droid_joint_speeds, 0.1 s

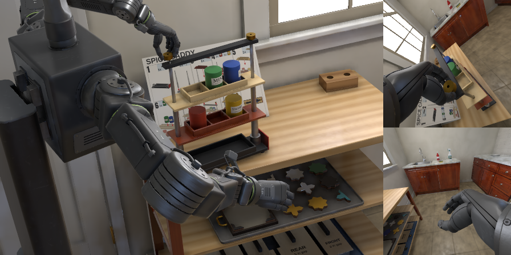R joints 76 102 -124 136 -24 -34 159, 371 -330 303, 46 54 -71, 77 -64 0, 24, tips 13 21 104, 18 58 106, 3 58 105, -11 58 103, -23 60 91. L joints 121 77 -122 135 63 -63 60, 438 253 431, -1 0 -100, -99 11 1, 22, tips 13 -22 104, 18 -58 105, 3 -57 104, -11 -53 102, -23 -56 92. Torso joints 920. Base. Camera -359 -1280 1234, 41 74 -52, 84 -53 -9

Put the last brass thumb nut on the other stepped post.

[0.00, 0.00, 0.00, 0.00, 0.00, 0.00, 0.00, 0.70, 0.000, 0.000, 0.000, 0.000, 0.000, 0.000, 0.000, 0.000, 0.000, 0.000, 0.000, 0.000, 0.000, 0.000, 0.000, -0.01, -0.02, 0.01, 0.04, -0.03, -0.02, 0.07, 0.91, 0.000, 0.000, 0.000, 0.000, 0.000, 0.000, 0.000, 0.000, 0.000, 0.000, 0.000, 0.000, 0.000, 0.000, 0.000, 0.000, 0.000, 0.000, 0.00]
